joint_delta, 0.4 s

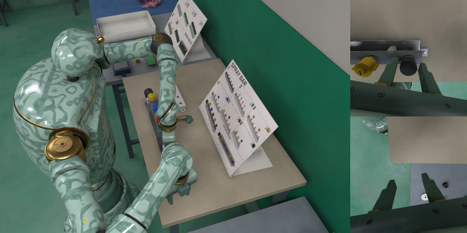R joints 95 70 -76 124 -128 121 76, 409 -313 165, 0 1 -100, 90 44 0, 52. L joints 113 3 -111 103 122 -81 117, 393 -39 84, 0 0 -100, -3 -100 0, 42. Torso joints 277. Base. Camera 389 -774 1023, 3 69 -72, 100 -8 -3

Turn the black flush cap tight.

L500499500501500500502459 B500500500
